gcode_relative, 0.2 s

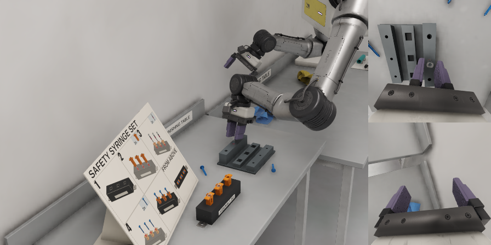R 314 -238 151, 67 0 -74, 58 -62 52, 94. L 399 157 77, 22 20 -96, 67 -74 0, 25. Base. Camera 682 1614 837, -7 -90 -43, -99 10 -5

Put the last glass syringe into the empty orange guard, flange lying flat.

T2 G91 G1 X0.6 Y0.6 Z-0.5 A0.0 B0.0 C0.0 S9.8
